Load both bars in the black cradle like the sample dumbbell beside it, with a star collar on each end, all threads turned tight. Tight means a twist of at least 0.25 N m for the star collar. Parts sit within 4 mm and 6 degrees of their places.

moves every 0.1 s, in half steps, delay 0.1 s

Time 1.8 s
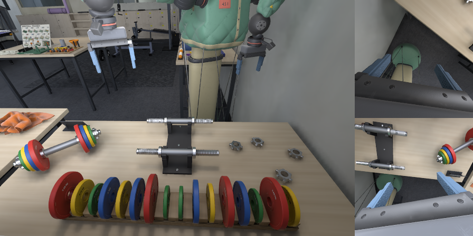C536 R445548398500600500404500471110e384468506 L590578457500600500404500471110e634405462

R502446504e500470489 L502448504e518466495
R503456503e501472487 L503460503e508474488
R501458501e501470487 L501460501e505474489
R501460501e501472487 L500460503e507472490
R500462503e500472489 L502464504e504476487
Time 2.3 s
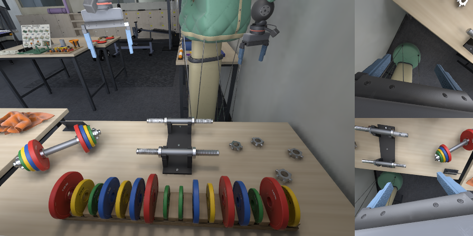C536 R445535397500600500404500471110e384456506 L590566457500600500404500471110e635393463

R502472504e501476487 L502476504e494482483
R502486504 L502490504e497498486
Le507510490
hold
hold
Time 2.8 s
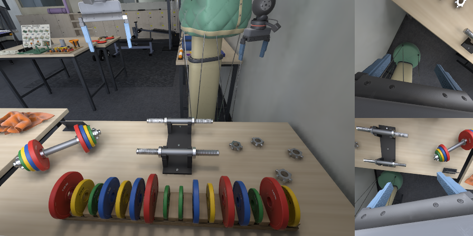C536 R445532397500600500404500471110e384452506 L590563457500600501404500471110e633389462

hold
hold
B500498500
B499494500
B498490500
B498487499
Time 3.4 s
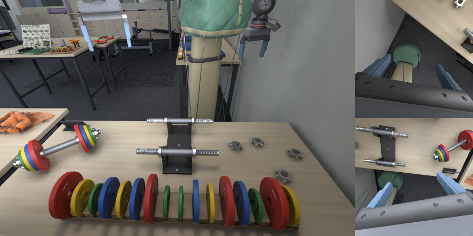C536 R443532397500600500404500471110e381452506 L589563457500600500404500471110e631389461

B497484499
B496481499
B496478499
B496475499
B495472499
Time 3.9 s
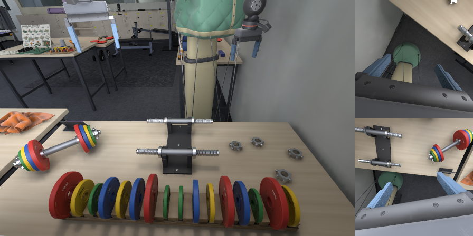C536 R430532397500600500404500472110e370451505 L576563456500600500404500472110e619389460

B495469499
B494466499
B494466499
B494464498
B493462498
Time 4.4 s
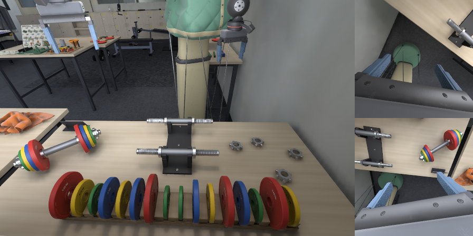C536 R413533395500600500404500472110e351452504 L559563453500600501404500472110e600389457

B493459499
B493459499
B493458498
B493459498
B493458498
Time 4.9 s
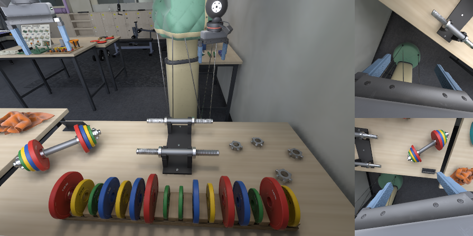C536 R389532393500600500404500473110e327452503 L535563451500600500404500473110e577389455

B493460498
B493460498
B493460499
B493461499
B493463498
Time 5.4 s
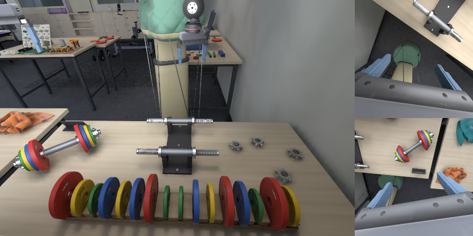C536 R366532392500600500404500473110e305452501 L513563448500600501404500473110e554389452

B493464498
B494466499
B495469499
B495471499
B495474499
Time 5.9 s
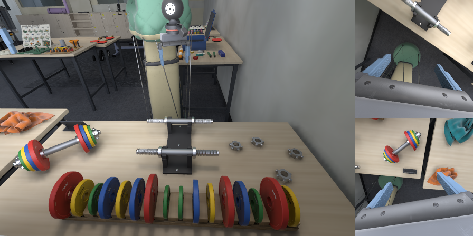C536 R345532391500600500403500474110e287452500 L491563446500600501404500474110e535389450

B496477499
B497481499
B497484499
B498487500
B499490500
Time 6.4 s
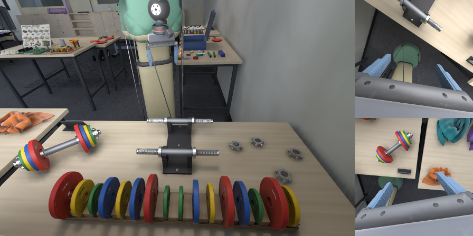C536 R334532390500600500403500474110e276452500 L481563446500600501403500474110e525389449

B499494499
hold
hold
hold
R509500503500506497460 L487498499500504506460e542528479
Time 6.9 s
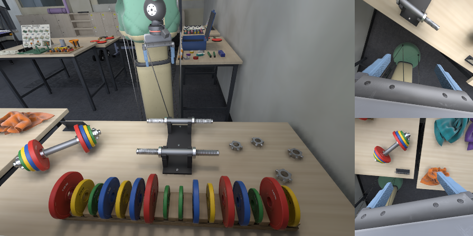C536 R332532390500600500403500474110e274452500 L479563445500600501403500474110e523389449

R514506500501512493460 L466496490499510513460e584548467
R531514494501524487460 L441490472498516523460e629576457
R548520490502536480460 L415480456495524534500e653604452
R565524490505548474460 L395466436490530546460e632602463
R575526488508556469500 L388452424486532553460e594588474
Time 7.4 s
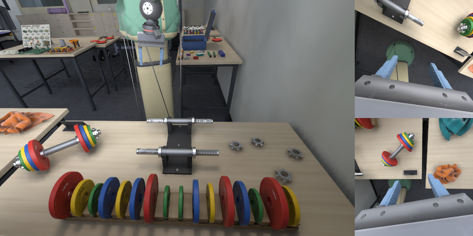C536 R343537388515599501401515502036e274456496 L460559435475597499403475493062e554407440

R579530489512562464500 L390442418480532556500e579586478
R579528487513564463500 L406440419476530557500e580596480
R582526484516564463500 L431448421473524554500e586610482
R583526482519564463500 L457458423473516552500e590628486
R577522480519558466500 L483476434476510546500e579620492
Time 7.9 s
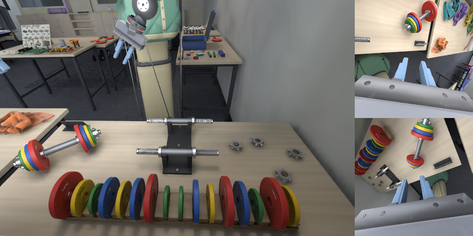C536 R362545383544590496426539555030e275464490 L439546414435575494425437522030e577431437

R567518481518552467500 L500490445478506537500e569626497
R562516484518550467500 L509498450478502532500
R563516483520554464500 L519512451475498532500e575652511
R565516481524554463500 L526518453471496530500e553626511
R555512483523548464500e505534477 L527520460472494523500e551628518
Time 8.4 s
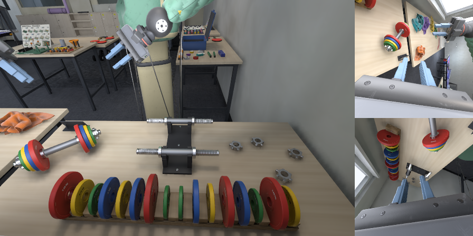C536 R383552376568571482484538591030e276471485 L442547395413545481452423543030e595460440

R548510485520544467500e506536476 L526524467475494520500e550642526
R543508486519538471500 L523520473476494516500e545644534
R537504491515530476500 L519514480481494512500e534642537
R528500494511524480500 L512506484482494510500e524630539
R525502494512520481500 L511508486482494508500e511628541
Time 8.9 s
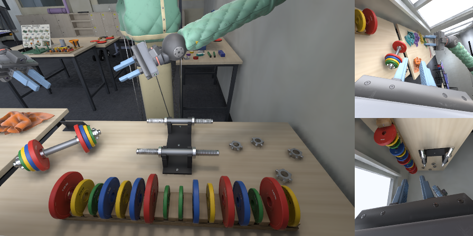C536 R393554373576557469521523595030e277476482 L448552386409529470459427554030e610500452

R522502494512520481500 L512510484483492506500e502582524
R524504492512522481500 L514508480482492508500e493550513
R527504492515526478500 L514504480478492506500
R531504491518528475500 L518506475476490505500
R531502491518528475500 L522504471475488503500
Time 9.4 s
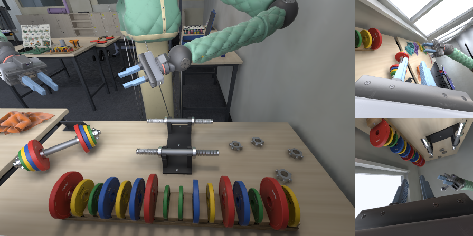C536 R400556369578546458547501588030e278481478 L454555378410516459458437566030e611525463

R532504489519530474500 L525504471472488504500
R532506486522532471500 L527500468469486504500
R532508486525534468500 L530500462469482501500
R532510486526536467500 L530500462467480497500
R532510486529540464500 L532494464466478495500
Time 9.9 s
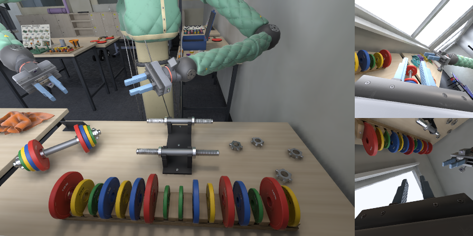C536 R409559365574535443567466567030e280491474 L461556368417502444448457574030e606552478

R532512484533542462500 L534492464466476495500e443598551
R536512482536544459500 L540492464466472492500e431602556
R539512482537546455500 L543488464469468489500e414608562
R538514483538548451500e533598482 L551494466474466487500e403606565
R538512483537548450500 L557498469481464485500e400594562
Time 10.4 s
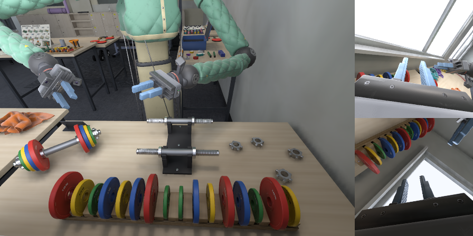C536 R418563360561531427564427524030e286510469 L471555358432491427429482569030e587580496

R538516489537548450500 L564506473490464482500e402580556
R538516492537548450500 L570512476498466482500
R537518496534546450500 L573520478505468480500
R537522499534548447500 L574526480512470478500
R534522502531550450500 L572526483519474480500
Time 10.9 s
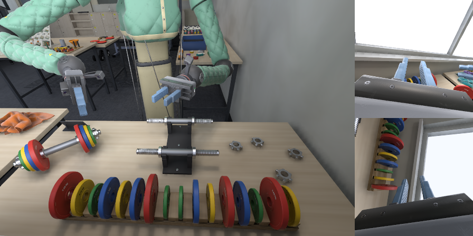C536 R429569356538534414513406468030e300539468 L492560350458501409409502542030e568595509

R533524506533550451500 L570524484525476480500
R533526506531552450500 L572524485532478481500
R531524505530552451500e601614507 L570524487535480484500
R531524502528554453500e612610504 L572526488536480485500
R532520498527556454500e625604502 L576526490538482489500
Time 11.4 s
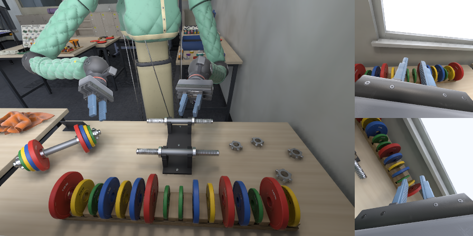C536 R436576357517547413456425451030e324571471 L509568346477530407404508526030e567595506

R537518493530558454500 L579530495541482492500
R542512488530558454500 L583530499542484493500
R548508487531556455500 L584532505544486497500
R555508489533554457500 L584528508544486500500
R562504493532552461500 L577524512542486502500
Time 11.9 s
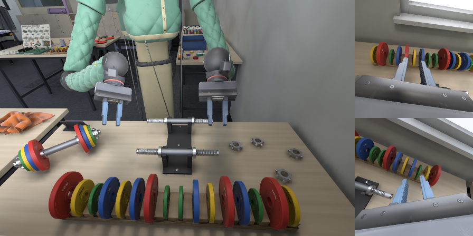C536 R447581354498568427409468472030e365593470 L532577345493565424401506514030e574587496

R562500498530546465500 L570520517540488502500
R555498503526538472500 L557512518534492502500
R544496506522526480500 L541506517526494502500
R531494508515516487500 L527500512516496501500
R517496505508510491500 L514498508510498501500
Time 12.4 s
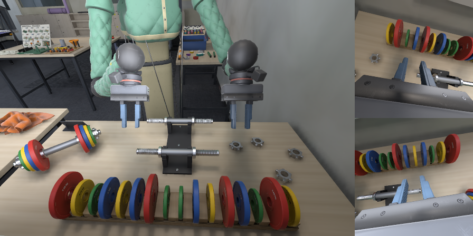C536 R463582353497585448400498503030e396598467 L548582348497585447400500507030e579582491

R506498503503506497500 L503496506
hold
hold
hold
hold
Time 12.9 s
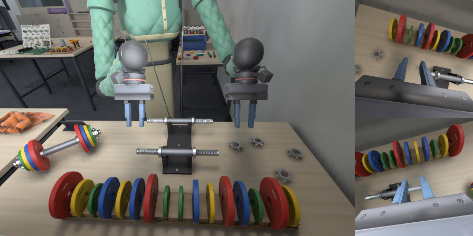C536 R464582354497587450400500506030e398598466 L549582349497586450400500506030e580581490

hold
R497494503 L497494503
hold
R497496503
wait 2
L499496501
R500498497 L501498499
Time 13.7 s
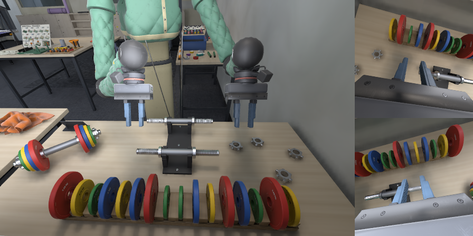C536 R464581354497586450400500506030e398598466 L549582349497586450400500506030e579581490

R504502490503500500500 L505502491503500500500
R511508477504500498500 L512508476506500500500
R517516461507500498500e523482461 L522514457507500498500
R523524447510500498500 L530522445510500498500
R528526433511500500500 L538526434511500500500
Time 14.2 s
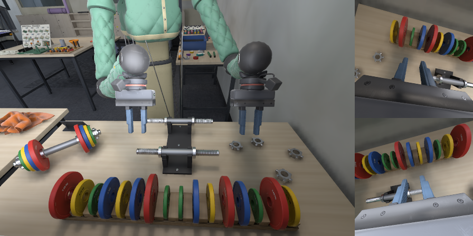C536 R469586343497590456400500506030e402595460 L555587338497590456400500506030e578576482

R529528431511498500500 L538526434511500500500
R529524437511498500500 L535524437510500498500
R524520448510500498500 L530518445510500498500
R519514457507500498500 L524514457507500498500
R513510469504500498500 L516508471504500498500
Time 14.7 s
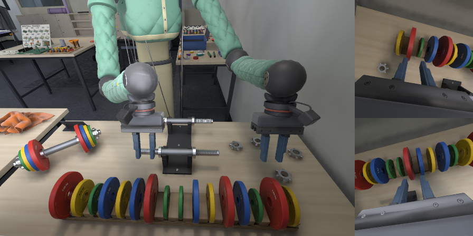C536 R476593327498594465400500506030e413588447 L563593322497593465400500506030e575566467

R507506481503500500500 L511504483504500498500
R503500491 L504500493
L500496497
L499496501
hold
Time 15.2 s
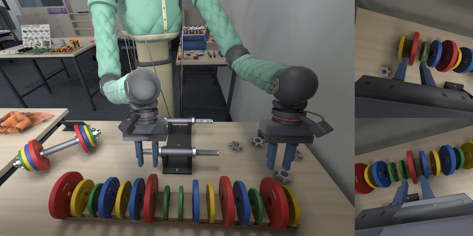C536 R477594325498594466400500506030e415586445 L565594320498594466400500506030e575563464

hold
R500510497 L500510497
R501524493 L500524492
R501540487 L500540489
R501552482 L500552483
R498556482 L498556482
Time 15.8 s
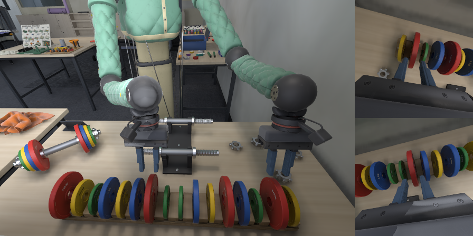C536 R477603322498594466400500506030e415587445 L565603317498594466400500506030e572563462

R498550484 L498550484
R497536489 L498536490
R498520493 L497520494
R499508499 L499504499
hold
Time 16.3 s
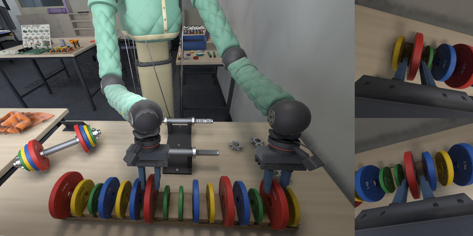C536 R477612318498594466400500506030e416587446 L564613313498594466400500506030e568563460

R500496503
R500496503501500499470 L500496503500498500470
hold
L499498501
hold
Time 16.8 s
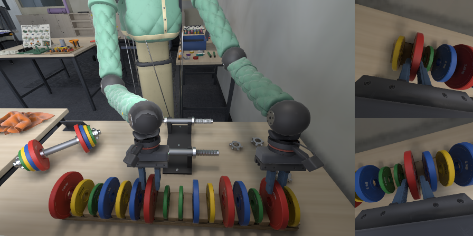C536 R477613319498594466400500506016e416587446 L565613313498594466400500506016e568562460

R499496501
hold
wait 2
R499484504 L500484506
R499468510 L499468513
R499436521 L499436524
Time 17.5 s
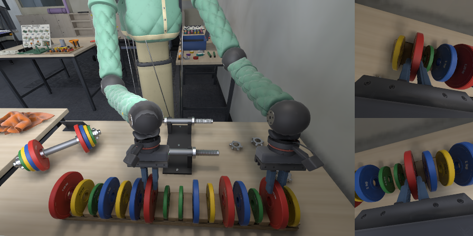C536 R477612319498595467400500506016e416587446 L565612314498595468400500505016e569563461

R500406535 L495406537
R496384545e495490487 L487408560
R489384550 L477418580
R473400552 L467452590
R459422555 L461486593
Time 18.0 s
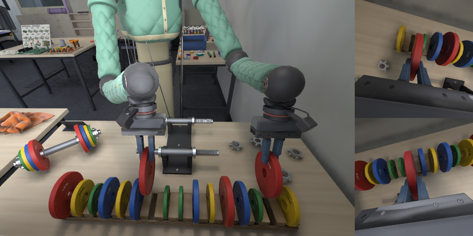C536 R473585333498594467400500506016e412588447 L560595334498594467400500506016e577571474

R441456554 L454516592
R426488554 L454524589e503544564
R422518556 L453532585e500540564
R428536561 L455536579
R441552565 L461540562
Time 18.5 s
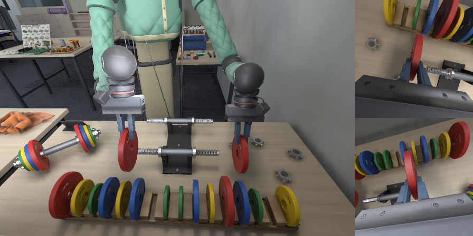C536 R456588346499594467400500506016e398595460 L549605355498594467400500506016e578584494

R456562566 L469540542
R472568564 L479528522
R483570561 L490516510
R493558551 L497500503497502500500
R497544544
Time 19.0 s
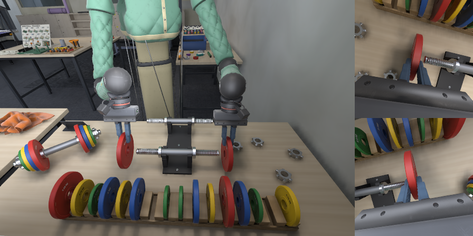C536 R449610363498594467400500506016e388603481 L544614361498594467400500506016e576588500

R499524530497500500500 L500488503
R501512520e495502509
R500498511e498498496
Re503498491
L500490503
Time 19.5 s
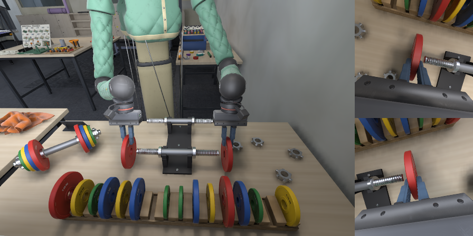C536 R449614367498594467400500506016e386604487 L544613361498594467400500506016e576588500

hold
hold
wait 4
R509490503 L493488504
R514490502 L487488505
R517490502497500500500 L482488505
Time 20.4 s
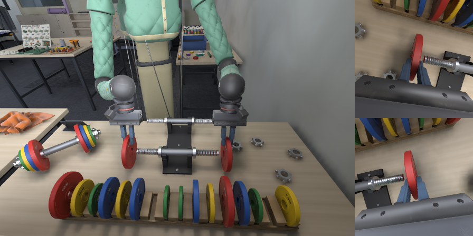C536 R450614366498594466400500506016e387605486 L543613361498594467400500506016e575588499

R517490502 L482488505
R520490502 L482486505
R520488502497500500500 L482488505
R517488502 L482488505
R511488503 L486488503
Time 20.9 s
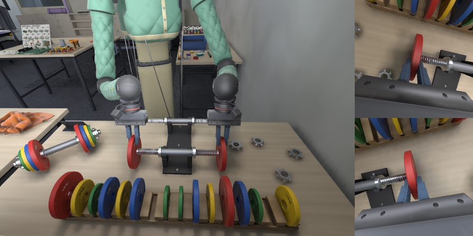C536 R456614366498594466400500506016e391605485 L538613361499594467400501506016e573589499

R506490503 L486488503497500503500
hold
hold
R497488503
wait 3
R496490502
hold
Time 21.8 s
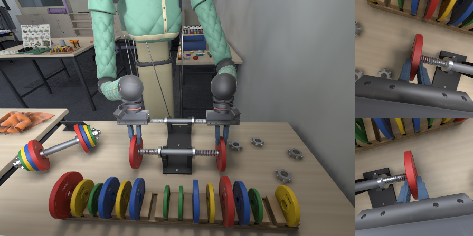C536 R456614366498594466400500506016e391605485 L538613361500594466400502505016e573589499

hold
hold
L497490503
L507488501
L514488502
L517488502
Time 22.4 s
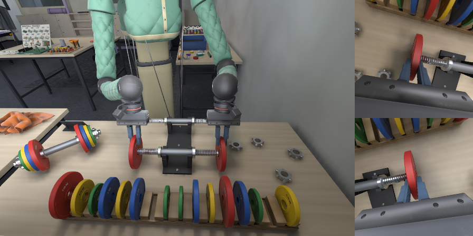C536 R456614366498594466400500506016e391605485 L539613361498594466400500506016e573589499

L511490503
hold
hold
hold
L496486504
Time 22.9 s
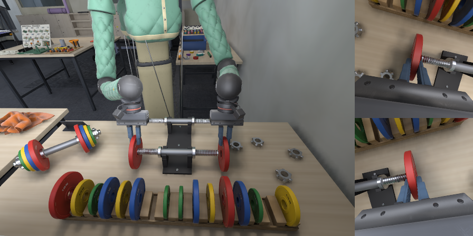C536 R456614366498594466400500506016e391605485 L541613361498594466400500506016e574589499

L490484504
L485486505
L483488503
L486488503
L489488503
